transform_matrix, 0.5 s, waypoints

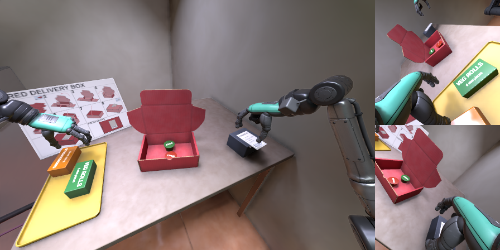R 468 -299 1022, 9 3 -100, 94 34 9, 70, tips 15 4 124, 24 89 125, 6 89 125, -10 41 66, -21 39 60. L 590 351 938, 14 0 -99, -11 99 -1, 81, tips 14 1 124, 24 -95 125, 7 -95 125, -10 -41 66, -22 -39 60. Base. Head -10 26. Camera 160 -16 1285, 81 -16 -57, -18 -98 3
right matrix: -0.341 0.936 0.085 0.468 0.940 0.339 0.035 -0.299 0.003 0.092 -0.996 1.022; gripper: 0.070; thumb: 0.015 0.004 0.124; index: 0.024 0.089 0.125; middle: 0.006 0.089 0.125; ring: -0.010 0.041 0.066; little: -0.021 0.039 0.060
left matrix: -0.985 -0.111 0.136 0.590 -0.111 0.994 0.004 0.351 -0.136 -0.012 -0.991 0.938; gripper: 0.081; thumb: 0.014 0.001 0.124; index: 0.024 -0.095 0.125; middle: 0.007 -0.095 0.125; ring: -0.010 -0.041 0.066; little: -0.022 -0.039 0.060
base: 0.000 0.000 0.000
head: -0.178 0.448

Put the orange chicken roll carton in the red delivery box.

right matrix: -0.342 0.936 0.083 0.469 0.940 0.340 0.037 -0.300 0.006 0.091 -0.996 1.022; gripper: 0.069
left matrix: -0.980 -0.143 0.138 0.598 -0.142 0.990 0.015 0.416 -0.139 -0.004 -0.990 0.912; middle: 0.007 -0.096 0.125; ring: -0.010 -0.041 0.065; little: -0.021 -0.039 0.060
head: -0.175 0.450
